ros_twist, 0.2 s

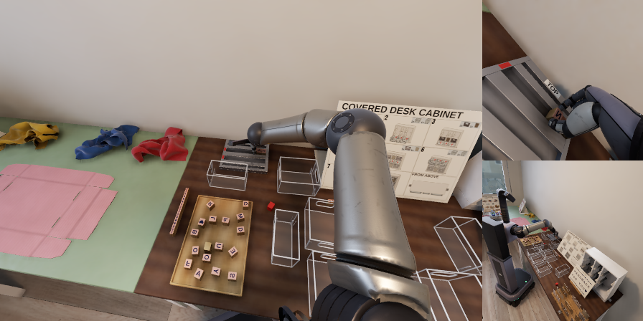R 632 -270 35, 3 -1 -100, 88 -47 3, 9, tips 13 24 104, 13 54 105, 6 38 53, -9 36 47. Base. Head -20 49. Camera 124 -28 611, 62 -22 -76, -34 -94 0

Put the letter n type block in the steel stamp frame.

twist: {linear: {x: -0.003, y: -0.002, z: -0.011}, angular: {x: 0.00, y: 0.00, z: 0.00}}
gripper: {position: 0.000}
thumb: {thumb_x: 0.000, thumb_y: 0.000, thumb_z: 0.000}
index: {index_x: 0.000, index_y: 0.000, index_z: 0.000}
middle: {middle_x: 0.000, middle_y: 0.000, middle_z: 0.000}
ring: {ring_x: 0.000, ring_y: 0.000, ring_z: 0.000}
cmd_vel: {linear: {x: 0.000, y: 0.000}, angular: {z: 0.00}}
head: {pan: 0.00, tilt: 0.00}
